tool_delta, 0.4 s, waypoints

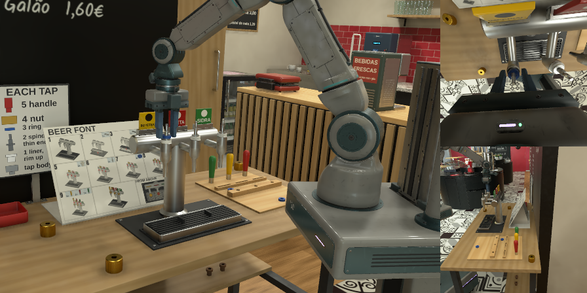R -132 280 1238, 0 100 0, 79 0 62, 34. Base. Camera 581, 1 24 97, 100 -6 0

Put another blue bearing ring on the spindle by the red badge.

R500503463 B500500500
